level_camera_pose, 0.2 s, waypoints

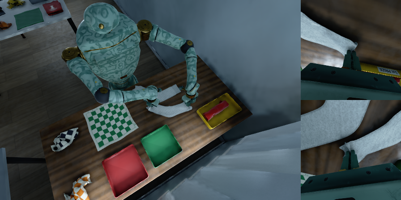R 5 967 402, 0 100 0, 87 0 -49, 3. L 290 963 406, 11 98 -19, 86 0 51, 4. Base. Camera 1005, 0 91 42, 100 0 0
R501742351500600500587500451003 L572741351511598481586500551004 B500500500

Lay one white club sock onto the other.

R501735351500600500587500451001 L570734352511598481586501551001
